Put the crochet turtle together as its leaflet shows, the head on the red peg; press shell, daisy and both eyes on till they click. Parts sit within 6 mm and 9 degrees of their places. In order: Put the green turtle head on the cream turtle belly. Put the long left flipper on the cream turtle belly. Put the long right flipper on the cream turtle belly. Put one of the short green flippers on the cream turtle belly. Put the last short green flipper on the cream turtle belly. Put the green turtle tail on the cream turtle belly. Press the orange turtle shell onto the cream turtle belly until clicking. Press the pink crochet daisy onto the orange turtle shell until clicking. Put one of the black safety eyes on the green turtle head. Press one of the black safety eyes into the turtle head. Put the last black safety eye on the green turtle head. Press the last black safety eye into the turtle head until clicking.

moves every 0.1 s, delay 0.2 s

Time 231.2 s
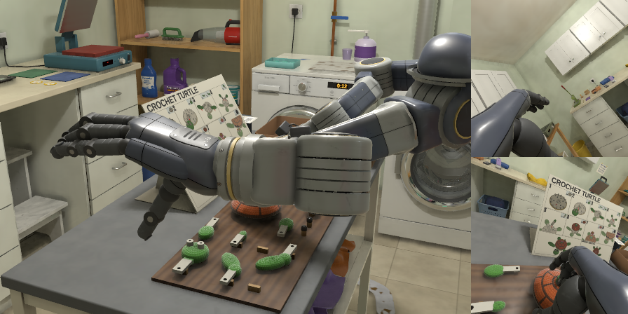C520 R515617527469595495437483576047t515504624i515589626m506544574r490540566l479539560e590565577 L473553378427565521562576482096t515512623i521394624m504394625r487393622l472396602e521568428

R463503462499484498500e487500468
R463505463497484497500e489501467
R464508465495484495500e491504464
R468509469495485494500e493505462
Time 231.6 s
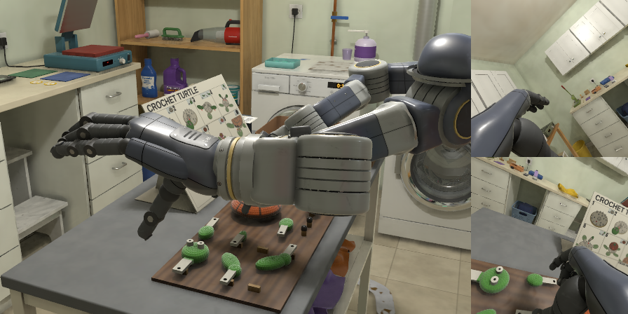C520 R499619509474596488420486559047t515504624i515589626m506544574r490540566l479539560e583565563 L473553378427565521562576482096t515512623i521394624m504394625r487393622l472396602e521568428

R472510473495486494500e494505458
R480512481495490495500
R489515490497495498500
R496512498499498500500
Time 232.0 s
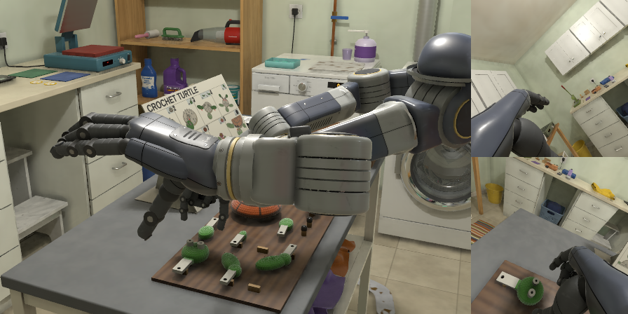C520 R485623495488596477409498541047t515504624i515589626m506544574r490540566l479539560e580566546 L473553378427565521562576482096t515512623i521394624m504394625r487393622l472396602e521568429

R500505501
hold
R502499501
hold
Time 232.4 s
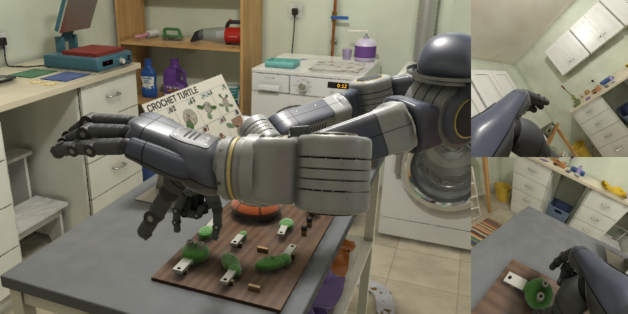C520 R483627493490596475407500538047t515504624i515589626m506544574r490540566l479539560e580568539 L473553378427565521562576482096t515512623i521394624m504394625r487393622l472396602e521568429

R502505501
R501513501
R501517500
R502518500t500502500
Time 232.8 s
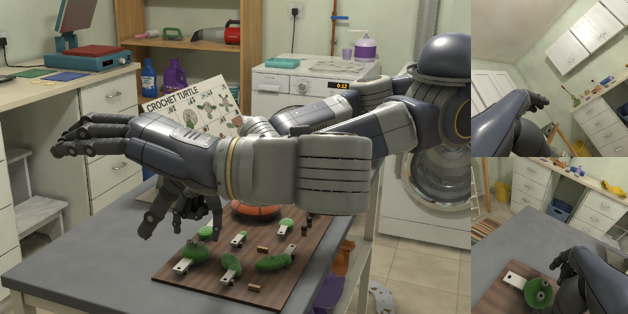C520 R483629494490596475407500538047t515504624i515589626m506544574r490540566l479539560e580569539 L473553378427565521562576482096t515512623i521394624m504394625r487393622l472396602e521568429

R502516500t500504500i500496500
R502514501
R502509500
R502503500t500505500i500497500m500500499
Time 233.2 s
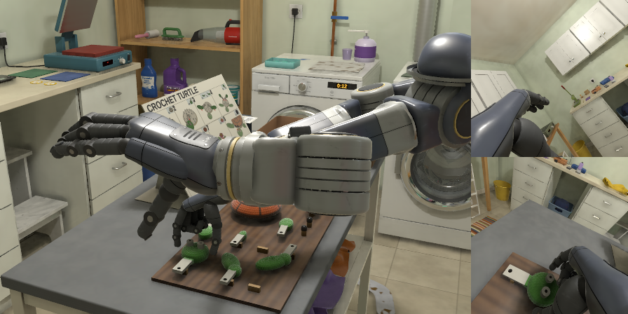C520 R483637494490596475407500538044t515507624i515587626m506544574r490540566l479539560e581572536 L473553378427565521562576482096t515512623i521394624m504394625r487393622l472396602e521568429

Rt500501500i500501500m501500500
Rt500504500i500496500m500500499
Rt500499500i500500499m500500501
Rt500504500i500496500
Ri500495500
Rt500504500
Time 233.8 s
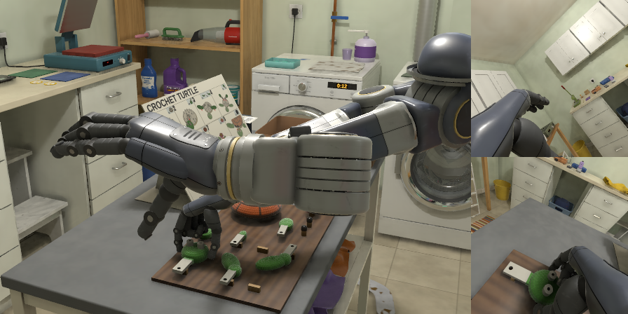C520 R483639493489596475407500538038t515510624i515583625m506544574r490540566l479539560e581574534 L473553378427565521562576482096t515512623i521394624m504394625r487393622l472396602e521568429

Ri500497500m500500499
Rt501511499i501490499m500500497r500500498l500500498
Rt502518498i502482498r500500497l501500497
Rt501520497i502480497m500500497
R502494500t501522497i502479497m500500497r500500497l501501497
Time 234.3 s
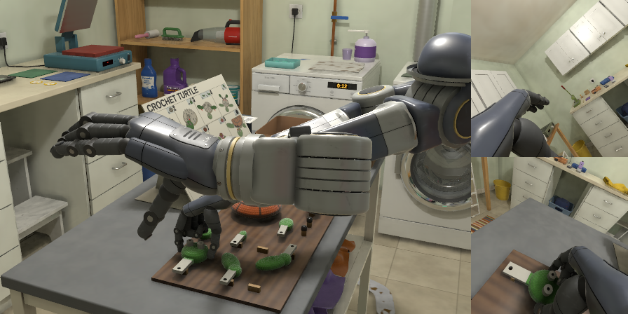C520 R483639493489596475407500538034t515513624i515581625m506544573r490540565l478539558e581574534 L473553378427565521562576482096t515512623i521394624m504394625r487393622l472396602e521568429

R502487501i502479496m500500497r500500497
R502483501m500500497l500500498
R503484501m500500497r500500497l500500498
R503490500
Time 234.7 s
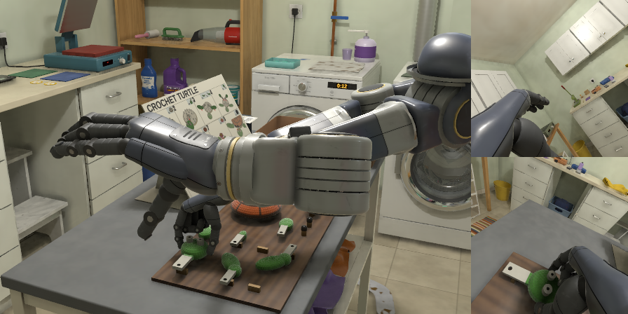C520 R483635494489596475407500538033t515513625i515580625m506544569r490540561l479540555e581573535 L473553378427565521562576482096t515512623i521394624m504394625r487393622l472396602e521568429

R502495501t502522496m500500497r500501497l500501498
hold
Rm500500497l500501498
Rm500501498r499501499
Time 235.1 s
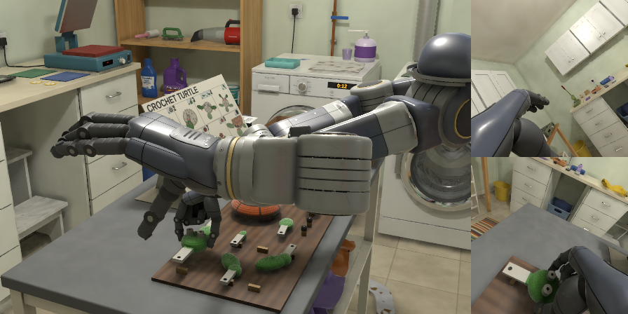C520 R483632494489596475407500538033t515513624i515580625m506544566r491541558l479540553e581571538 L473553378427565521562576482096t515512623i521394624m504394625r487393622l472396602e521568429

hold
hold
R503498500r500501499l500501500
hold
hold
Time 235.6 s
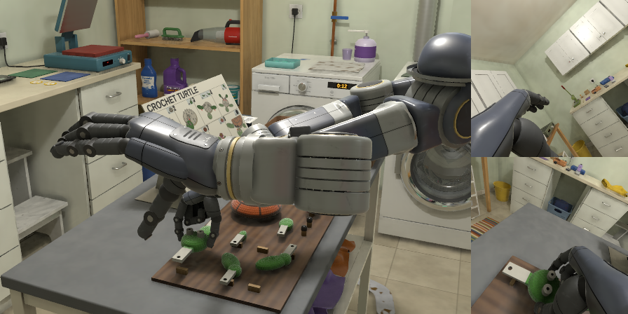C520 R483632494489596475407500538034t515513624i515580625m506545563r490542557l478541551e581571538 L473553378427565521562576482096t515512623i521394624m504394625r487393622l472396602e521568429

R511496508501504502500e499496517
R521492516502508504500
R531491525503512505500
R537490529504516506500
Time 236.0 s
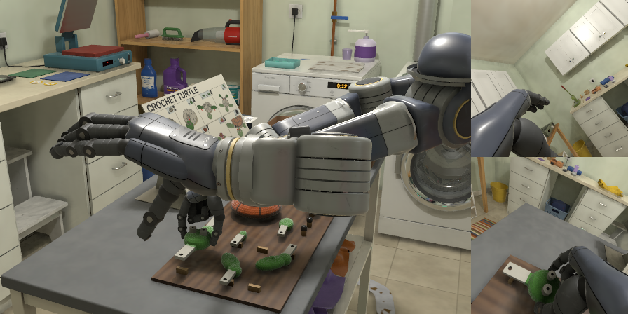C520 R486631496487596477409497541034t515513624i515580625m506545563r490542556l478542551e580570541 L473553378427565521562576482096t515512623i521394624m504394625r487393622l472396602e521568429

R540490533504518506500e507496535
R541491533503518505500e508496531
R541493534502517503500e510498529
R541494535501517502500e511502526
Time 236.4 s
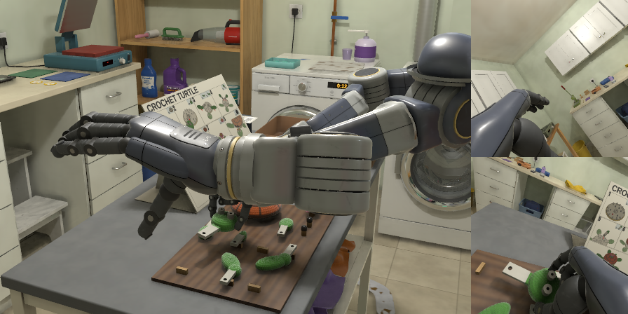C520 R500627509473595486422487561034t515513624i515580625m506545563r490542556l478542551e583569559 L473553378427565521562576482096t515512623i521394624m504394625r487393622l472396602e521568428

R542496536500518501500e513504526
R542498536499518500500e513505523
R541498536498518500500e515506523
R541499535498518500500e517507524
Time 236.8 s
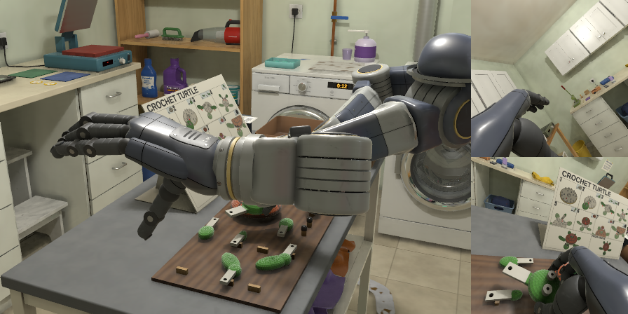C520 R518625524467594494440484579034t515513624i515580625m506545563r490542556l478542551e588569572 L473553378427565521562576482096t515512623i521394624m504394625r487393622l472396602e521568428

R542499535498517500500e518508522
R542500535498517499500e520509522
R541500536498518499500e521509521
R541501536498518499500e523509521
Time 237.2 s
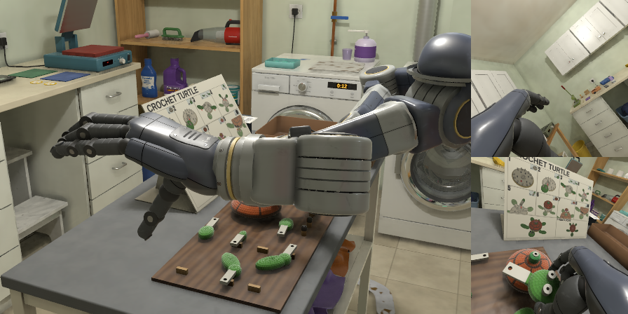C520 R535624540466594499462487592034t515513624i515580625m506545563r490542556l478542551e595572583 L473553378427565521562576482096t515512623i521394624m504394625r487393622l472396602e521568428

R542501536498517499500e527510521
R541501535498517499500e528509520
R541502535498518499500e531510520
R541503536498518499500e533506520
